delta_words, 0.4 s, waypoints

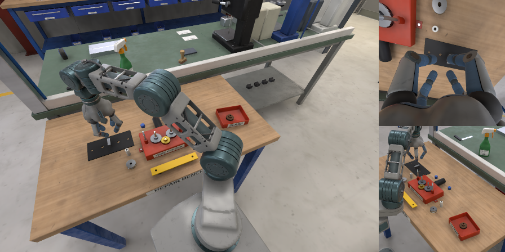R -345 561 459, 1 100 0, -99 1 14, 39, tips 0 -29 157, 30 0 157, 0 29 158, -29 0 157. Base. Camera 687, 0 76 65, 100 0 0

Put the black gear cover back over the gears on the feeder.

R left 34 down 53 away 1 cw 10 open 1t500500500i500500500m500501500r500500500 B500500500
